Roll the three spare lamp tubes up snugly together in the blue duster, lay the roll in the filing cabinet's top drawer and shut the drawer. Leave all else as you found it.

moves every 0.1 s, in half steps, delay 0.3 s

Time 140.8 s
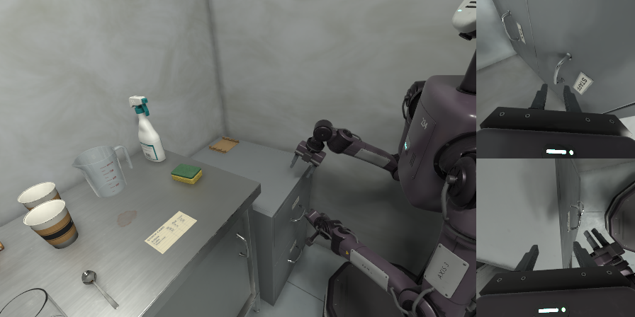C533 R549654453468594513576534445070e646645435 L557707434487558580443429542032e585644308

done
